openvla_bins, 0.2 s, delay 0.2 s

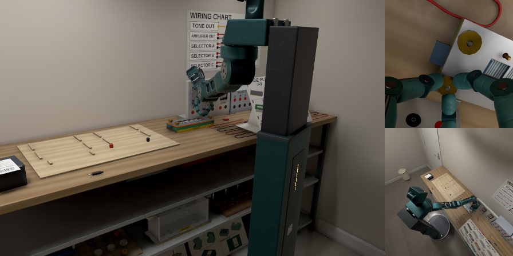R 64 -82 1797, -2 96 29, -87 13 -48, 17, tips 0 -17 149, 13 7 149, -16 9 150. Base. Camera 503, 2 -96 -29

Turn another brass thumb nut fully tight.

128 128 128 128 128 128 0 128 118 135 141 135 141 115 135 142 128 128 128
